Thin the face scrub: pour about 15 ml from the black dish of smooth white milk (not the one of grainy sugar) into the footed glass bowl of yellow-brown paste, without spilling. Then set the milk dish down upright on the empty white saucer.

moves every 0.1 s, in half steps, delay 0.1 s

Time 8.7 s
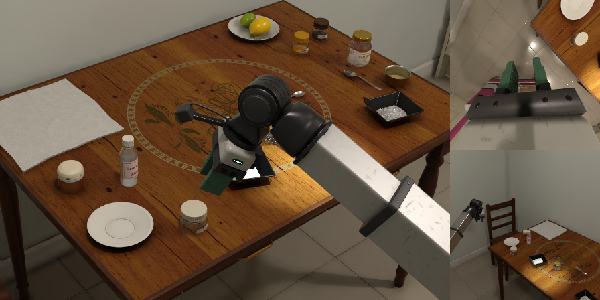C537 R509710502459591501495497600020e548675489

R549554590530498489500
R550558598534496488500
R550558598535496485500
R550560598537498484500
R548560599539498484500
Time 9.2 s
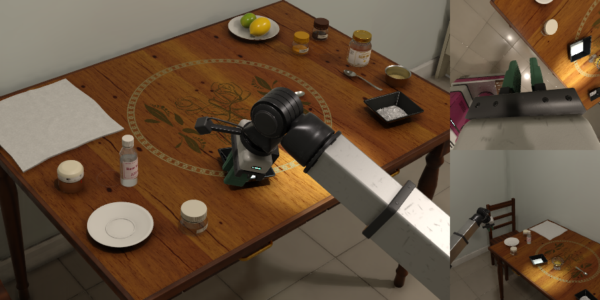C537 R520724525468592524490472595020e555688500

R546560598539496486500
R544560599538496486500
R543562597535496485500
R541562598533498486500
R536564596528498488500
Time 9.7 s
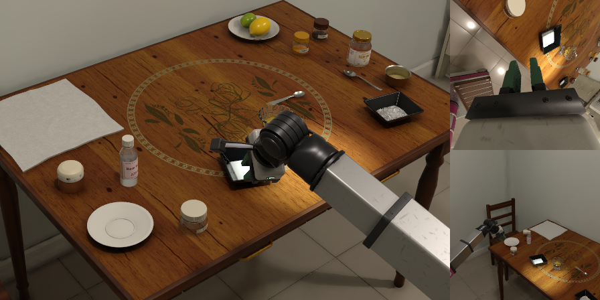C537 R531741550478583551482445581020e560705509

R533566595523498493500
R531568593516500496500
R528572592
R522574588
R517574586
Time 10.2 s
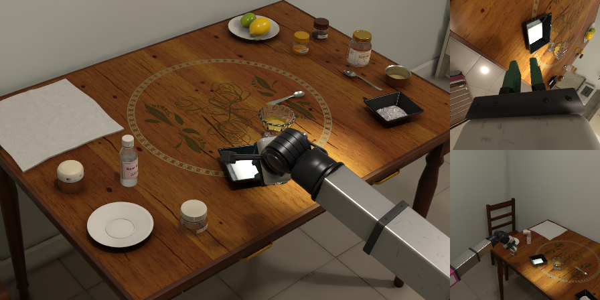C537 R538759574482576562479435573020e565725524

R510568576
R504562566
R501548549
R498536536
R499524522
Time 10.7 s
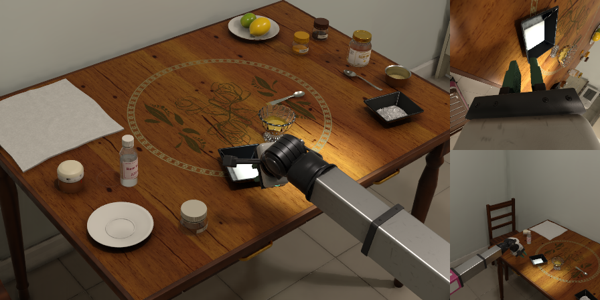C537 R539775590482576562479435573020e566739541

R497514514
R501504508
R500500504
hold
hold
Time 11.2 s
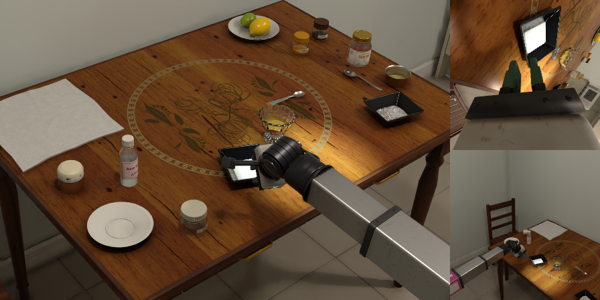C537 R539778593482576562479435573020e565743545

R502498499
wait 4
R503496501
R503494501
hold
R503496501
hold
hold
R501508508
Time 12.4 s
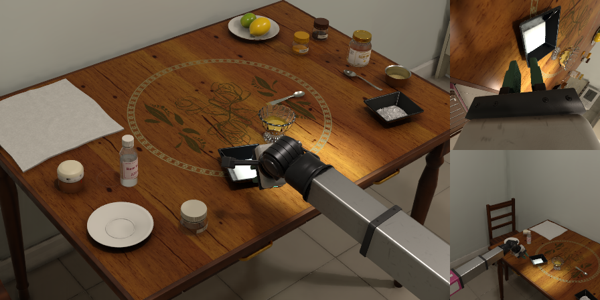C537 R539778593482576562479435573020e565743545

R501520517
R497530525
R497534529
R496538532
R496538532
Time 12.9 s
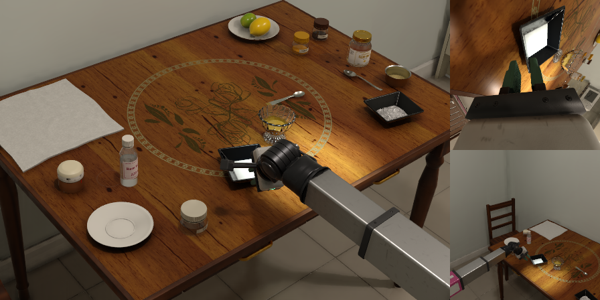C537 R538784597482576562479435573020e564748549

R495532528500502500500
R497526523
R497518519
R497514514
R498508510
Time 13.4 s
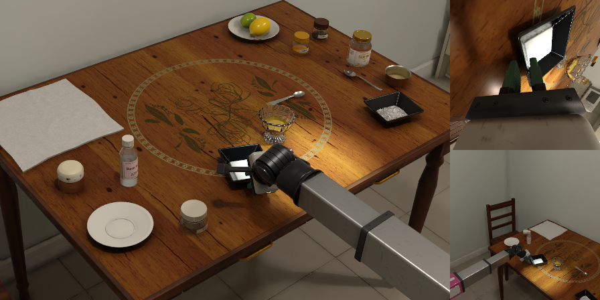C537 R537792604482576563479435573020e563755555

R500504504
hold
hold
hold
R503498501500500500480
hold
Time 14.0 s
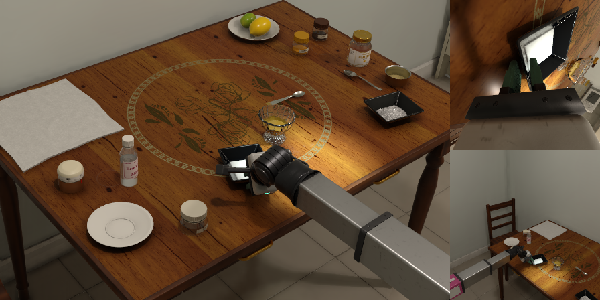C537 R536794605482576563479435573020e562757556

hold
hold
R500494500
R502482499
R503468501
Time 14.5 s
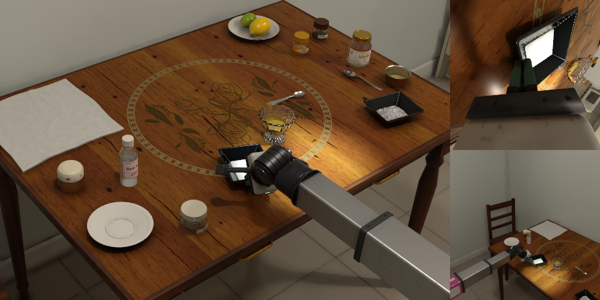C537 R536793606482576563479435573003e562757556

R503454503
R506444508
R510434513498500501500
R516428522493500505500
R521422528488500507500
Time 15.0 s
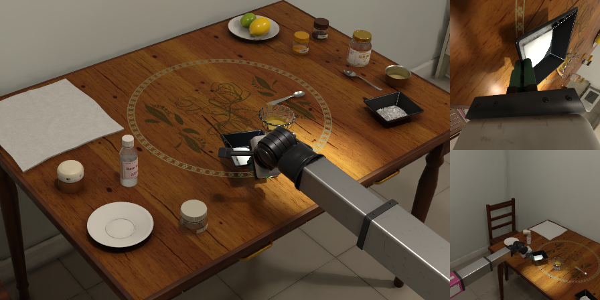C537 R538781607482577561479436574003e563747558

R528430536485500511500
R530442541483500511500
R532458545483500511500
R529472542484500509500
R529486538488500507500
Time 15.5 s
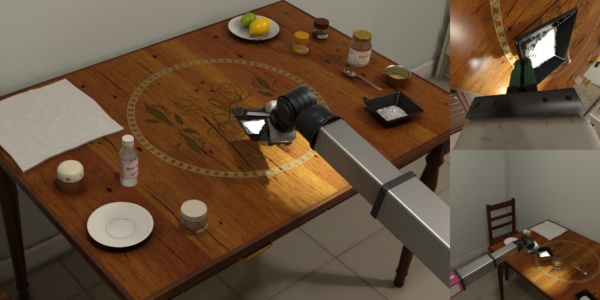C537 R544767617475583550484446583003e571730571

R523496529493500505500
R517498521497500503500
hold
hold
R502496499500500500500
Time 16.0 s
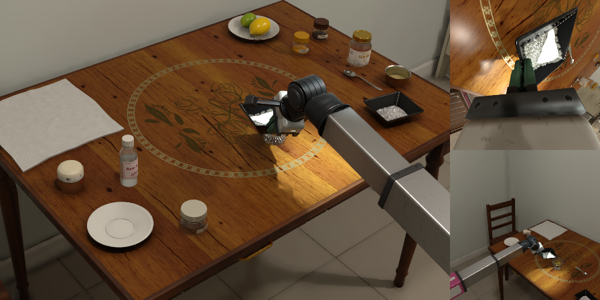C537 R548766622472585545486450585003e576728580

hold
hold
R501498502
hold
hold
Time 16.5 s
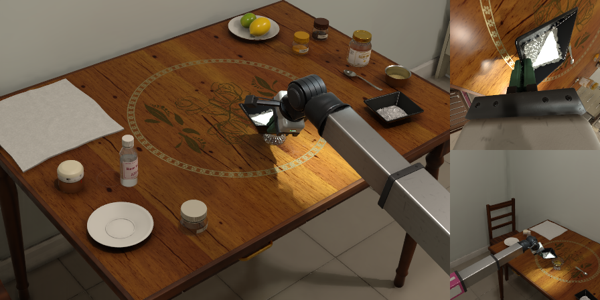C537 R548766623473585545486450585003e576728580

R502496499
hold
hold
hold
hold
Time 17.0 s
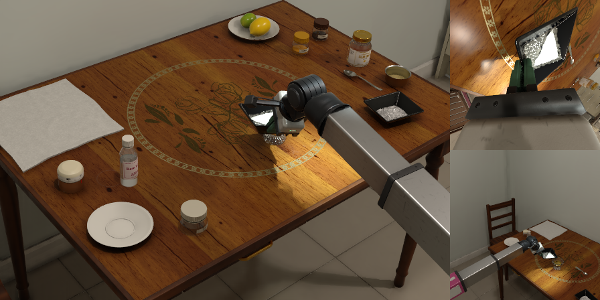C537 R548766623473585545486450585003e576728580

hold
hold
hold
hold
hold
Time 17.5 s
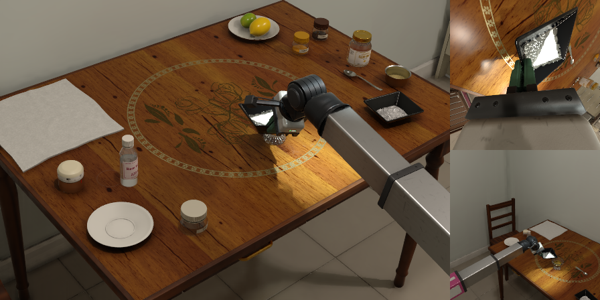C537 R548766623473585545486450585003e576728580

hold
hold
hold
hold
hold
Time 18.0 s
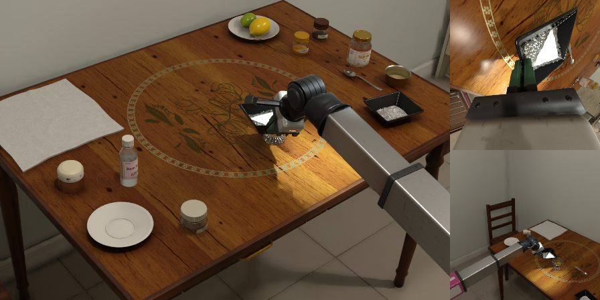C537 R548766623473585545486450585003e576728580

hold
R503492501495500504500
R503488503492500506500
R504486505488500507500
R502488506488500507500
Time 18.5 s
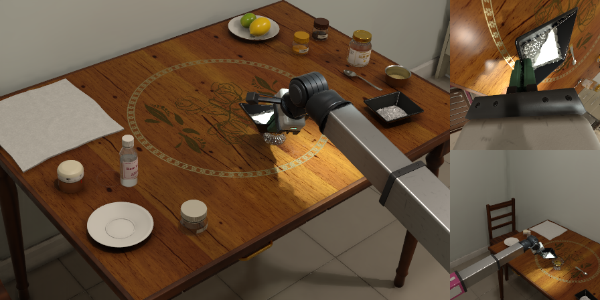C537 R548765623471586542487453587003e577727582

R504488505488500507500
R504488505490500506500
R504490505492500506500
R502490506492500506500
R503490503492500506500
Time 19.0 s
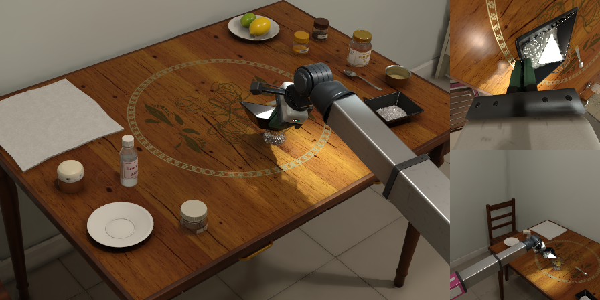C537 R549763624466588533489461592003e579724587

R503490503492500506500
R503492503492500506500
R504492505490500506500
R504490505490500506500
R504490505492500506500
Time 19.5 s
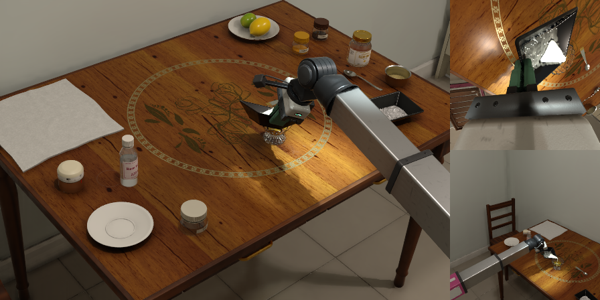C537 R549762625461589525491469595003e581723591

R504490505492500506500
R506490504490500506500
R505490507488500507500
R505490507488500507500
R506488508486500508500
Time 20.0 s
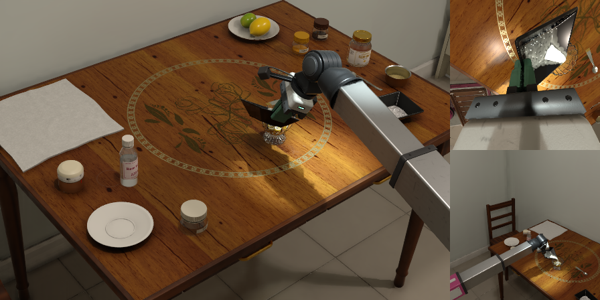C537 R550760626457589517492478597003e583721596

R508484508486500508500
R508482510484500509500
R506482510484500509500
R506482510484500509500
R506484508488500507500
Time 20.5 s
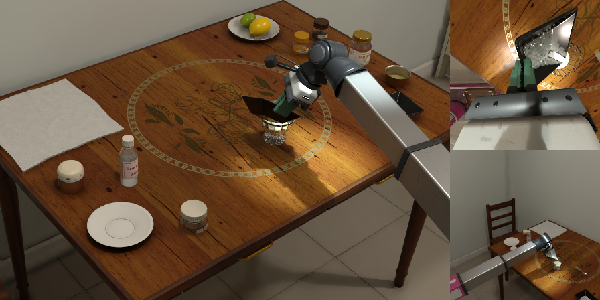C537 R551757628451587505493491599003e587719604

R507490506493500505500
hold
R503496501
hold
hold
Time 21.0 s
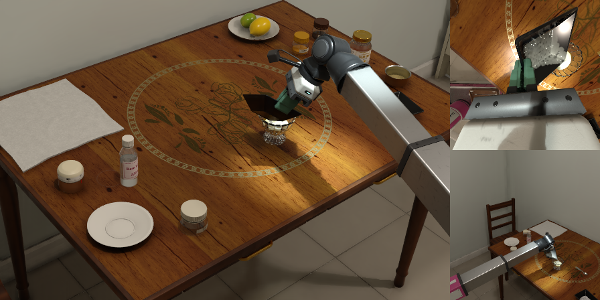C537 R551756629448586501494495600003e589718607

hold
hold
hold
hold
hold
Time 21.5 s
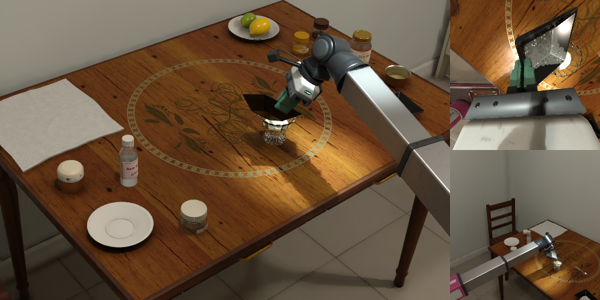C537 R551756629449586501494495600003e589718607

hold
hold
hold
hold
hold
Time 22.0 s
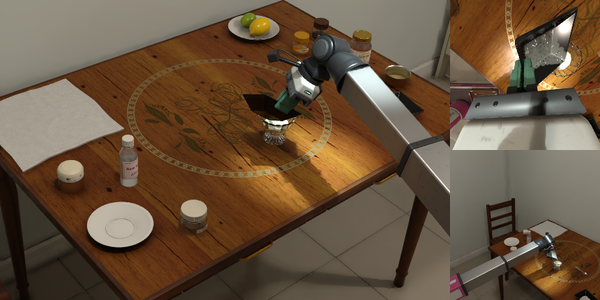C537 R551756629449586501494495600003e588718607

hold
hold
hold
hold
R498490494506500498500
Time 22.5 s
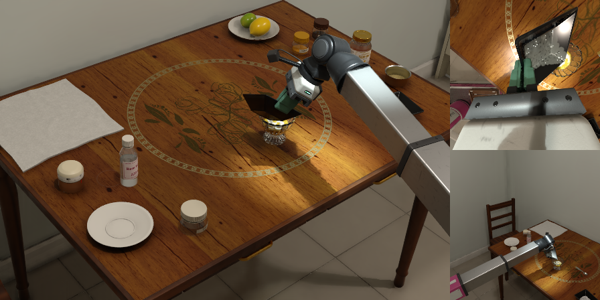C537 R551756629449586501494495600003e588718607

R492486486513500495500
R484488478521500489500
R480494474529500486500
R473502468532500482500
R471508467533500482500
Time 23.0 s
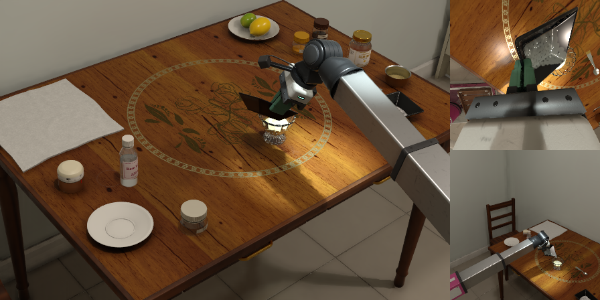C537 R548754625456588515492479598003e583716598

R468516466535500481500
R470520469535500481500
R471522471535500481500
R471524471535500481500
R471526471535500481500
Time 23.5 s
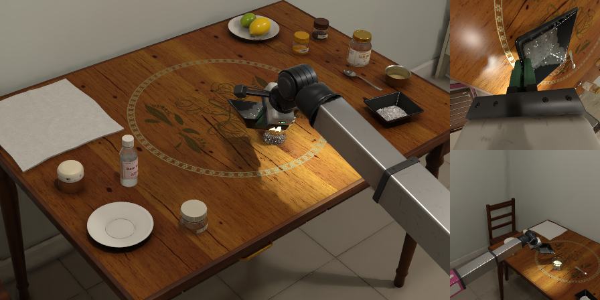C537 R540760617471586542487453587003e570721578

R468524470535498481500
R455514460529494486500
R442502444520490490500
R427494429509486496500
R419490421504482498500
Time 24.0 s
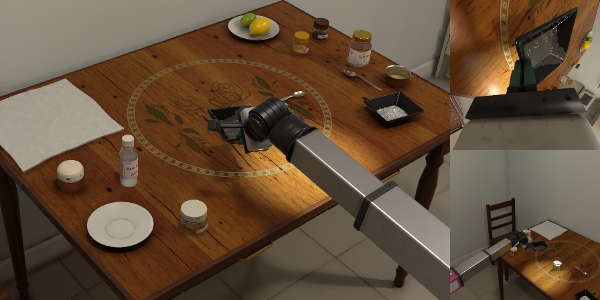C537 R528764606479576561476435572003e557730560

R418492417500478500500
R417496416500476500500
R417502416499474503500
R417506416501474502500
R416514418500474500500
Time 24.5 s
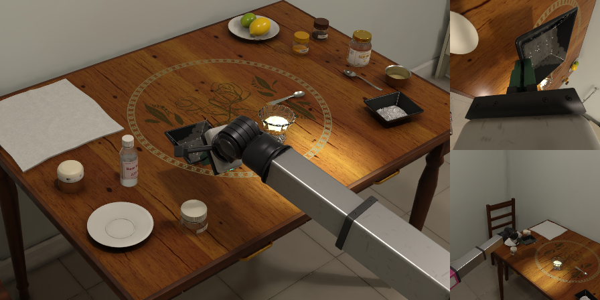C537 R506764585467576556462435566003e542730542

R416520418500474500500
R415528423498476501500
R419532426499480503500
R420540429499484503500
R425546436500486500500
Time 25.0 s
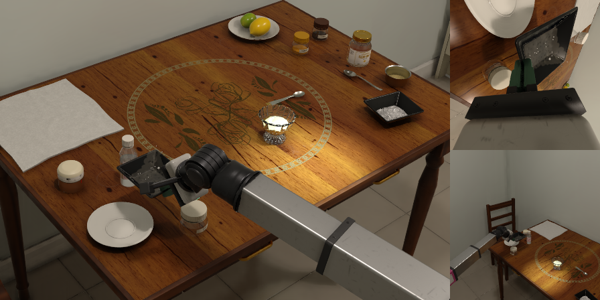C537 R485771564457576548449435557003e528736528

R434548447
R448544459500496500500
R467536473
R479528481
R489518489
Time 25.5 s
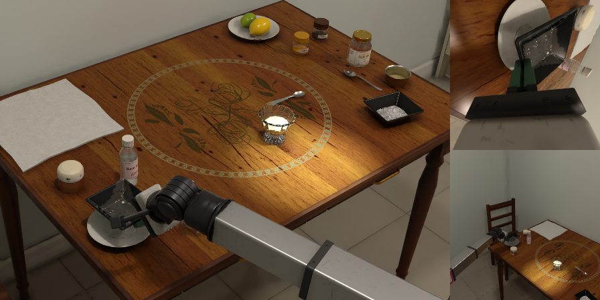C537 R471783553455576546446435554003e515746518

R493510494
R497504499
R500500500
hold
hold
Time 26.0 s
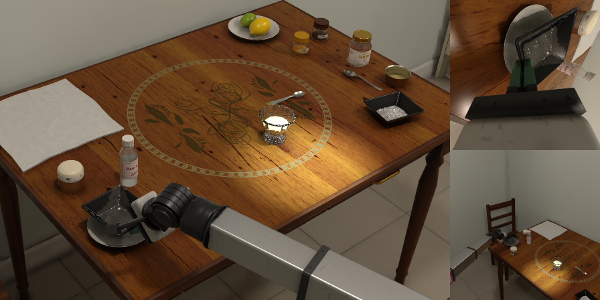C537 R469786552455576546446435554003e513749517

R502498499
R502502499
R504506500
R504508500
R504508500
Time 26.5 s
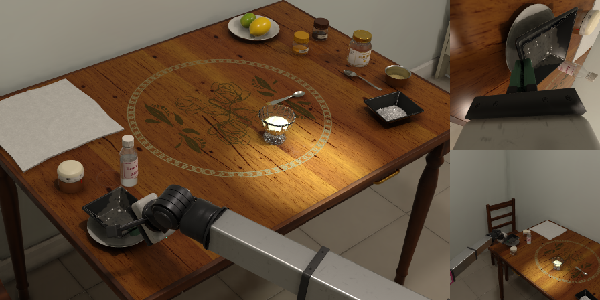C537 R470787552455576546446435554003e513750516

R503508501
R503506501
R502506499
R502506499
R501506502
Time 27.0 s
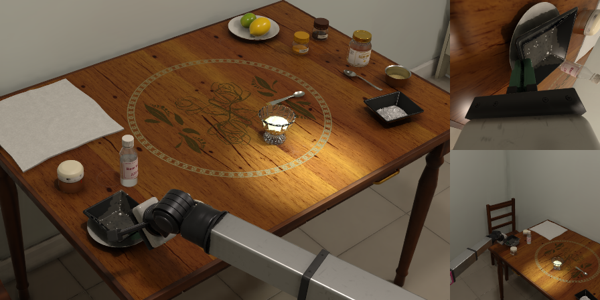C537 R470790552455576546446435554003e514753516

R503496501
hold
hold
hold
hold
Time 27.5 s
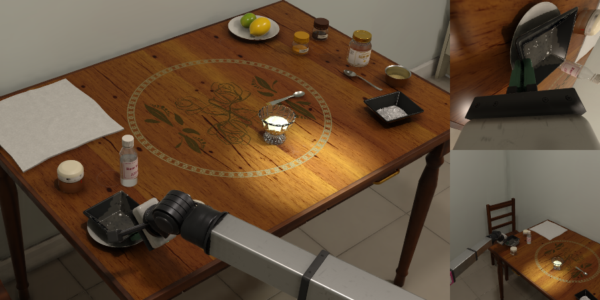C537 R470790552455576546446435554003e514753516

hold
R500496500500500500510
hold
hold
R503498501
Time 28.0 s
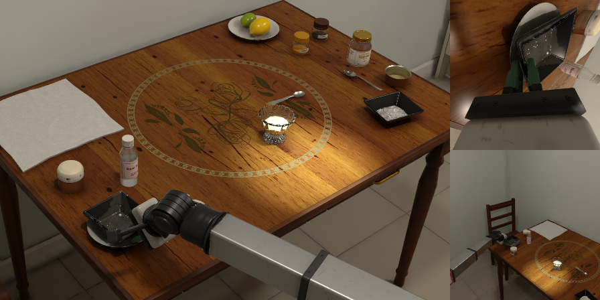C537 R470790551455576546446435554013e514753516

hold
R506490498
R511478491
R519464483
R525452477
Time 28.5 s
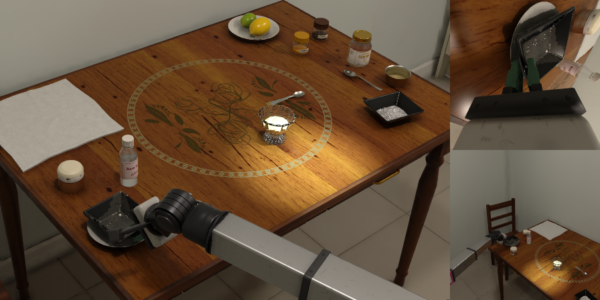C537 R471788550455576546446435554013e515752516

R530440472498500501500
R533428469497500499500
R534420466493500494500
R532418467490500491500
R530420472489500489500
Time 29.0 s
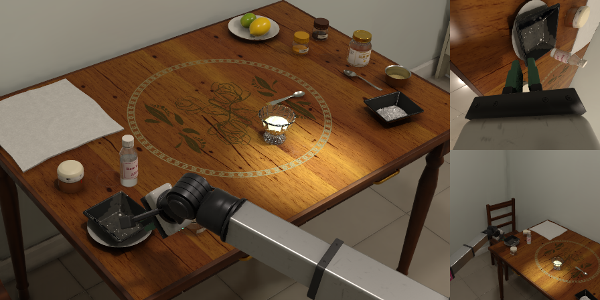C537 R479771543457579544445438556013e521738509

R525426477490500491500
R520440481491500493500
R515450485493500494500
R510466492
hold
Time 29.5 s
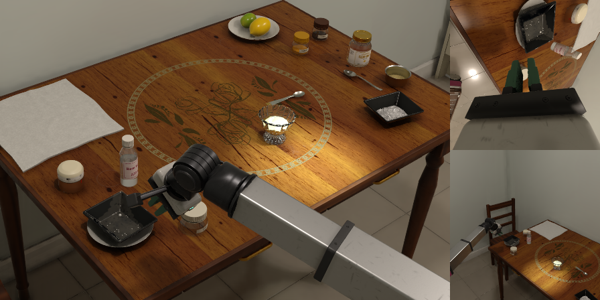C537 R484756537462585538441447560013e524720507

hold
hold
hold
hold
hold
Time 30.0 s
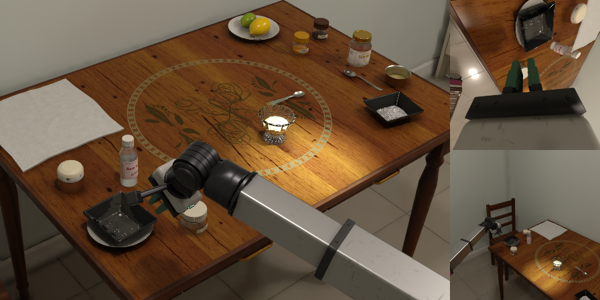C537 R484755537462585538441447560013e524719507

hold
hold
hold
hold
hold
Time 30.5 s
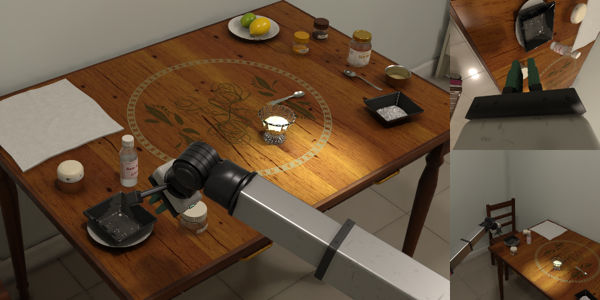C537 R484755537462585538441447560013e524719507

hold
hold
hold
hold
hold
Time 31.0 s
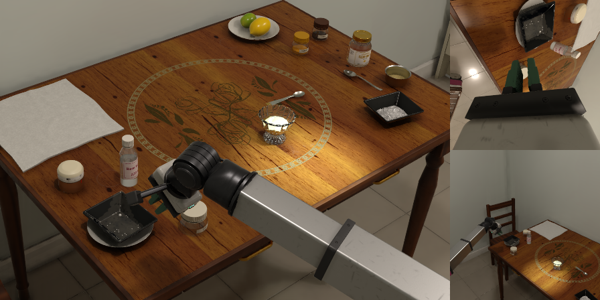C537 R484755537462585538441447560013e524719507

done
